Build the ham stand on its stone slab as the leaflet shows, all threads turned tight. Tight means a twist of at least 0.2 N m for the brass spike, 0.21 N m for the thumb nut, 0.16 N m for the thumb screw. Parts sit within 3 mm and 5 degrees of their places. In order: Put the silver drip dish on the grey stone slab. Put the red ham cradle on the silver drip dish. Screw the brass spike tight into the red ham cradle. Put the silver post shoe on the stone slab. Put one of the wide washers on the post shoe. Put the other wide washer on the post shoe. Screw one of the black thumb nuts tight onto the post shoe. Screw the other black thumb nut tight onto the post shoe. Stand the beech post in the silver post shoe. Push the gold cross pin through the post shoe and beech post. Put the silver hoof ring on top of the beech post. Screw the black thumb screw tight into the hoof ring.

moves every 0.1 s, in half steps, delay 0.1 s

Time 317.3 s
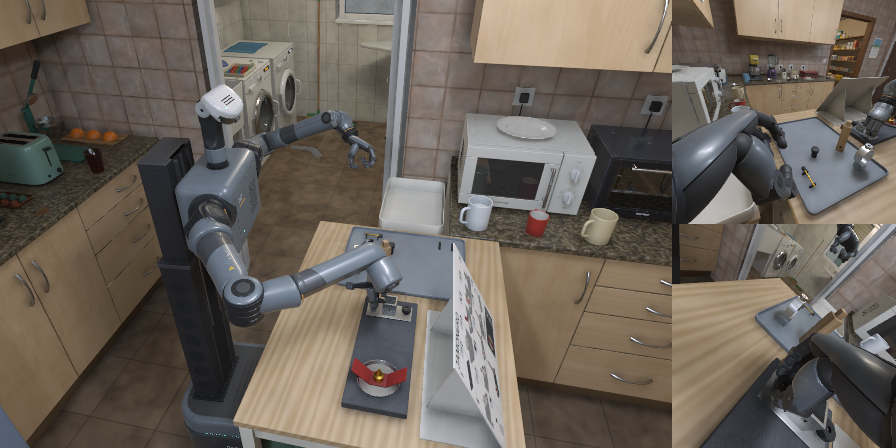C535 R526739490500600499516501599020t516530623i525564624m506567624r487540566e445685436 L524699623490576435405513530013t517474608i526434609m506456574r487460566e425700680

R500500503501564498500t502497500i500501500m500501500r500500501
R500500503500534500500t502496500i500502500m500501500
Rt501497500i500503500m500502500
Rm500502500
Ri500503500
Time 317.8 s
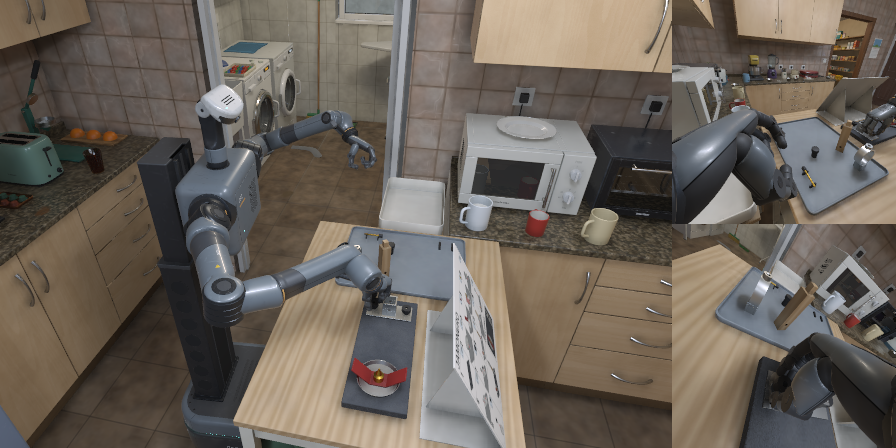C535 R526739491500600500552500585026t518525623i525567624m506569624r487540566e435680431 L524699623490576435405513530013t517474608i526434609m506456574r487460566e425700680

R498500499500492500500t500499500
R500500497500456500500t499499500
R500498497500422500500e554520523
R503498500502406501500
R503498500502404501500t500502500i500498500m500497500
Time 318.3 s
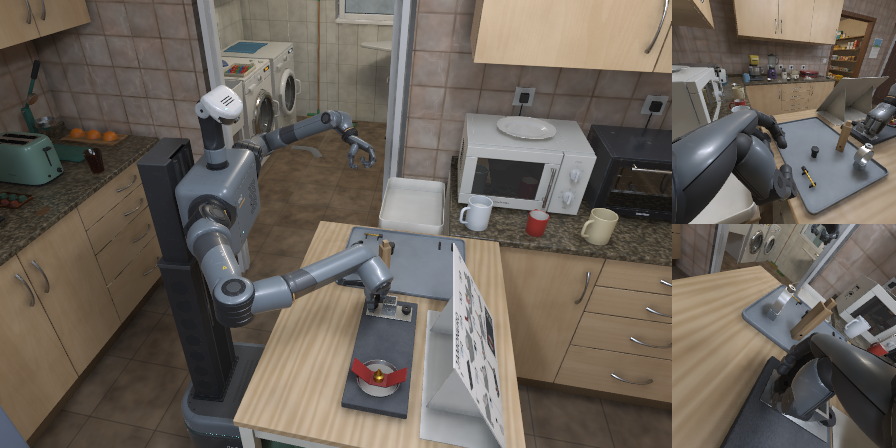C535 R526739490501600500516500599029t517524623i526569624m506570624r487540566e441683433 L524699623490576435405513530013t517474608i526434609m506456574r487460566e425701680

R500498500500402500500t500504500i500496500m500496500
R500498500500422500500m500496500
R499500502499500502500t500503500i500496500m500501500e503494502
R499500502497576500500t500499500i500501500m500499500e441482459
R496500499498610499500t501513497i500495499m500494498r500500499
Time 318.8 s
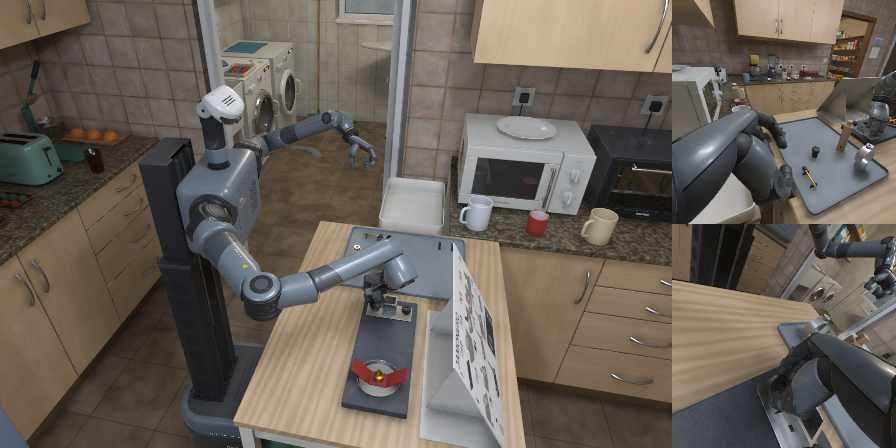C535 R526739490500600500474500597023t517527623i525565624m506567624r487540566e454687442 L525699623490575435405513530013t517474608i526434609m506456574r487460566e425700680

R496500499500614500500
R499500502500606500500t500503500i500498500m500499500e427456464
R502500501500594500500t500497500i500501500m500501500r500500501
R502500501501556498500t500496500i500502500m500502500r500500501
R498500499501488498500t500496500i500502500m500503500
